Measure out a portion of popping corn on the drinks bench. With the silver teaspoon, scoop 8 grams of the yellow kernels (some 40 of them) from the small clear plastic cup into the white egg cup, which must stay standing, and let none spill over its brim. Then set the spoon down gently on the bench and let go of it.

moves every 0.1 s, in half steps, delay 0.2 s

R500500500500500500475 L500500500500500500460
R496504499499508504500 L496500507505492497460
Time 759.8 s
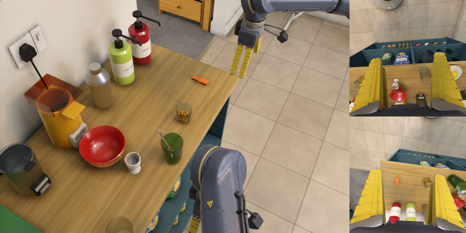C552 R559686454500600500453500412110e643640466 L520691323500600500453500411110e531641238

R491508495495522511500 L491502518512480495460
R486516492491540518500 L482504532521466492500
R480522490486556527500 L476504547531452488500
R474526488482566532500 L471506556536442483460
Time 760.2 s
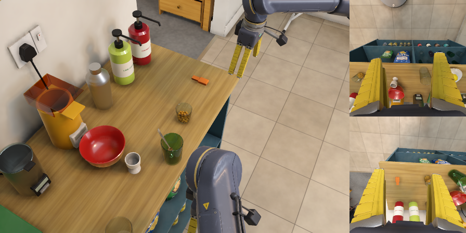C552 R557688453493600497440493420089e646642467 L518691327503600509467509406102e530643238

R472526488480568534500 L470506560539438482470
R472526488476568533500 L468506561538438478500
R475526486470566531500 L468504561538440471500
R475528486466564532500 L468504561539442468500
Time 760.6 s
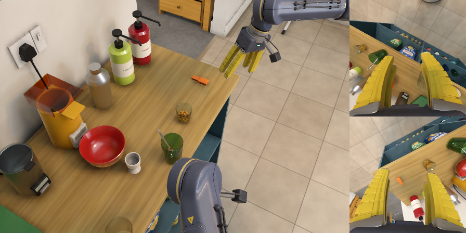C552 R551694450467594493414467461085e654649471 L512693340507593536513535407061e531650236

R474526488461562532500 L468504559538444463500
R475526486458560531500 L468504559536448461500
R472526488454558530500 L468504561538450457500
R472528488450554529500 L468504561537454452500
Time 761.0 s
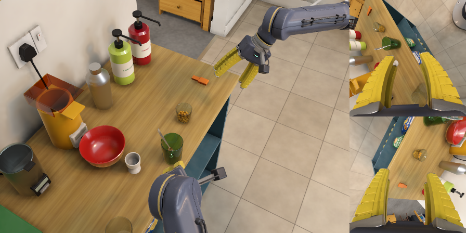C552 R545699447444582490418445515085e662659473 L505694353510578562558546433061e531660237

R475526486447552530500 L469504558536458448500
R481522488453540524500 L473504548529466456500
R488512492468524516500 L482502532521478471500
R490508497480516513500 L490500520514488479500
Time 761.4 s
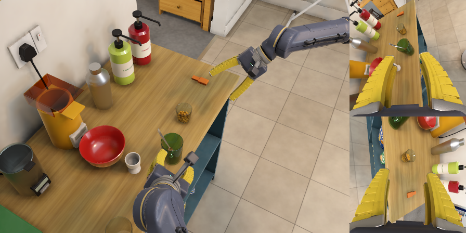C552 R540705445425565488443446562085e668671473 L498695365512556582588531465061e532670241

R493508496483512510500 L493502517511490482500
R493508496483512510500e507542490 L491502518511490482500
R492506493483512510500e504572478 L491502518511490484500
R492508493481512509500e501608461 L491500518511490482500
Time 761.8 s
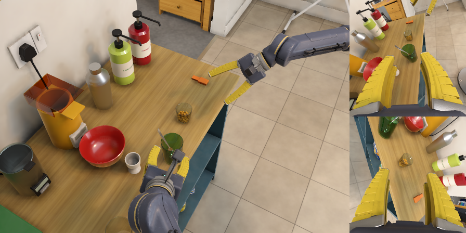C552 R538706444419557487454452575085e670677472 L496695369512547587595520476061e533675243

R489510495476514510500e496636441 L489500522512490479500
R489514495471516512500e492648421 L486502525514490473500
R487516494469518514500e484646404 L483502528515490469500
R487516496467518513500e479634392 L483502530518488468500
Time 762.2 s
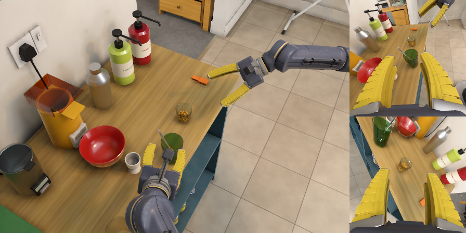C552 R536708442414549485465464586085e669704460 L494695374513537592599506484061e533680247

R479526494458522517500e472628373 L482512541522486459500
R470544489446526522500e471622358 L478524554527484452500e524574567
R465564490457522519500e477590379 L482544555520488460500e531580574
R467574492478512510500e481550422 L493560546510492480500
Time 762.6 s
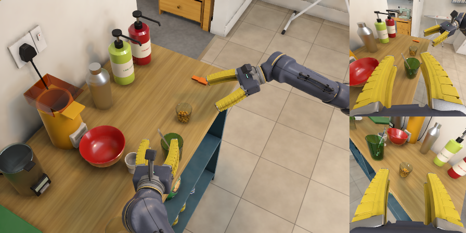C552 R532714441407533486482491598085e664730435 L489697382512518598597478492061e536690258

R473560494493506504500 L499552531504496493500
R481540494 L501536519502498499500
R490520497 L502520509e512520516
R496508499
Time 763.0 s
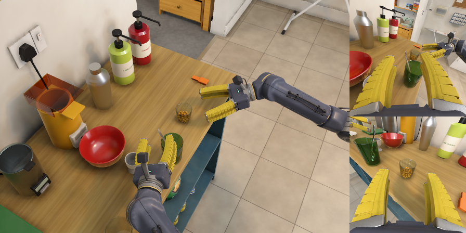C552 R526726440405527488487500599085e661737423 L488708390511512599595468494061e541699268

hold
hold
R488504499500500500490 L500502508500500500463
R474508497 L499504518
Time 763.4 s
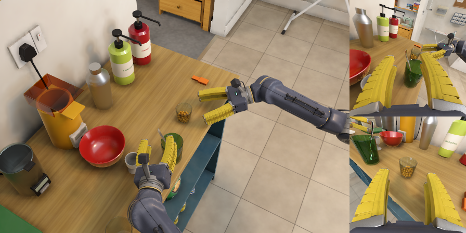C552 R526727440405528488488500599085e661738423 L489709390510512599595469494061e542701269

R460510495 L498504527
R452512492 L499504531500498500500
R454512493 L500504529
R460510495 L501502525
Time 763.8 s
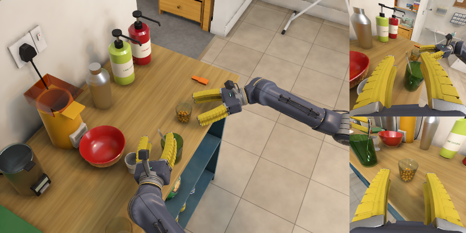C552 R518730439405527488487500599076e654736421 L488710395510512599595469494052e542701274

R466510496 L501502519
R466510494 L503502520
R470508495 L501502517
R476506497 L502500515
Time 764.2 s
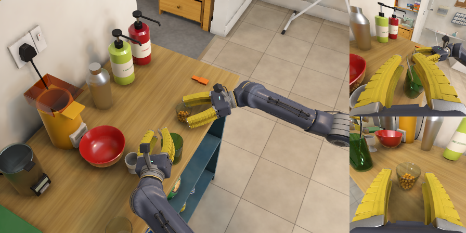C552 R509732438405527488487500599076e646734419 L489710400510512599595469494025e543700279

R486504498 L502500509
hold
hold
R502500501500500500472 L500502500500500500475
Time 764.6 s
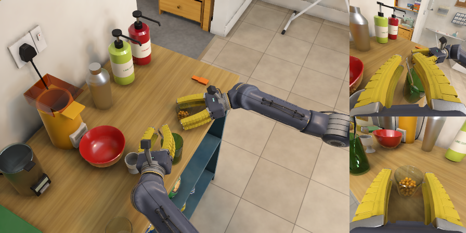C552 R506733437405527488488500599076e643732418 L489710402510512599595469494025e543700281

hold
hold
hold
hold
hold
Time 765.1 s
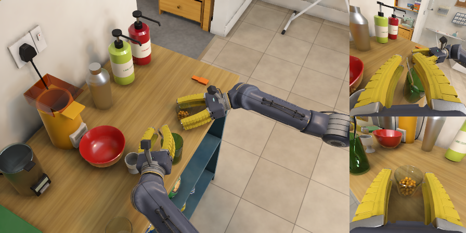C552 R506733437405527488488500599074e643732418 L489710402510512599595469494016e543700281

hold
hold
hold
hold
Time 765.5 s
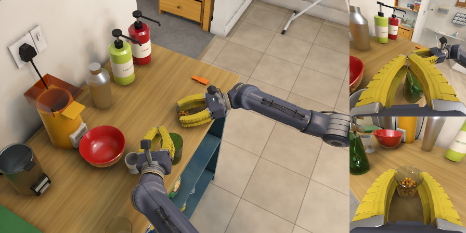C552 R506733437405527488488500599049e643732418 L489710402510512599595469494000e543700281

L500498500
R498496499 L500492500
R498492499 L500482500
R500484500 L500468500
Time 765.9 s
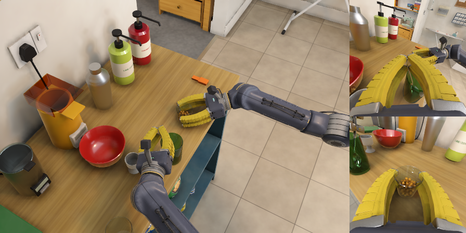C552 R506733437405527488488500599049e643732418 L489710402510512599595469494000e543700281

R501480502 L500454500
R499474502 L500444500
R500470500 L500438500
R500470500 L500436500
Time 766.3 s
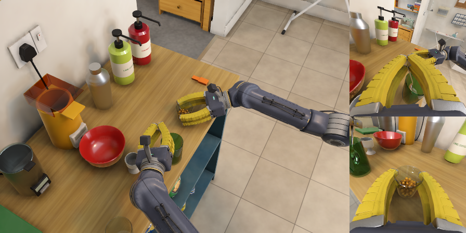C552 R506730437405528488488500599049e643731419 L489702402510512599595469495000e540696279

R500472500 L500438500
R498474499 L500446500
R501480498 L500452500
R500488500 L500466500
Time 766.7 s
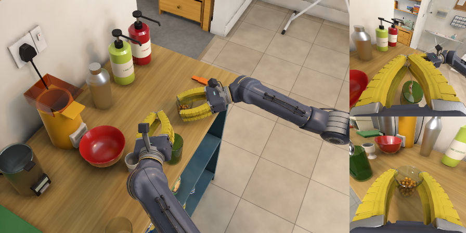C552 R506723437405527488488500599049e642730420 L489689402510512599595469495000e537689277

R500492500 L500478500
L500492500
R500498500
hold
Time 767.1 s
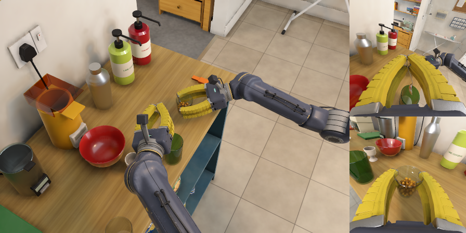C552 R506721437405527488488500599049e641730420 L489682402510512599595469494000e536686276

L500500500
R501498498 L499498498500498500500
R496492493506496495500 L487494486504488495500
R492486483511492491500 L475490472507474490500e497504445
R486474475517486484500 L463486454513460485500
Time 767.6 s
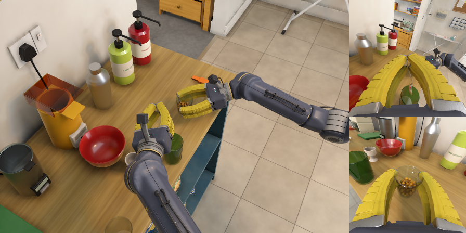C552 R506720437405528488487500599049e641729421 L489682402508511599595468496000e536687274

R486468469521482479500 L460482445516452482500
R488470471518484480500 L468486451513458483500
R490478478515486486500 L480486463512470489500
R490482483512488487500 L486490471509474490500
